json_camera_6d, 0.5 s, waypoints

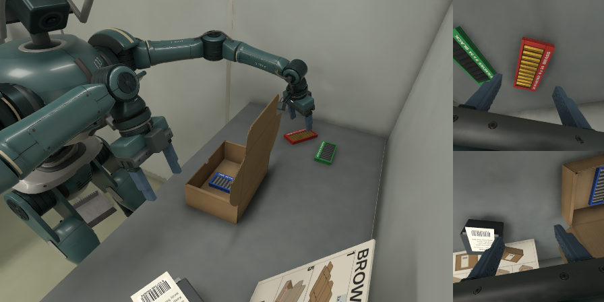R -130 61 570, 29 84 46, 43 -54 72, 78. L 270 -108 1011, 27 67 70, -46 -54 70, 80. Base. Camera 596, 3 -80 -60
{"right": {"position": [-0.130, 0.061, 0.570], "rotation": [-0.854, 0.005, 0.520, 0.435, -0.543, 0.719], "gripper": 0.078}, "left": {"position": [0.270, -0.108, 1.011], "rotation": [-0.845, 0.511, -0.159, -0.461, -0.544, 0.701], "gripper": 0.080}, "base": [0.000, 0.000, 0.000]}

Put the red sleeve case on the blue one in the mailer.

{"right": {"position": [-0.130, 0.061, 0.570], "rotation": [-0.854, 0.005, 0.521, 0.435, -0.543, 0.719], "gripper": 0.078}, "left": {"position": [0.284, -0.067, 1.055], "rotation": [-0.844, 0.512, -0.156, -0.460, -0.544, 0.702], "gripper": 0.080}, "base": [0.000, 0.000, 0.000]}
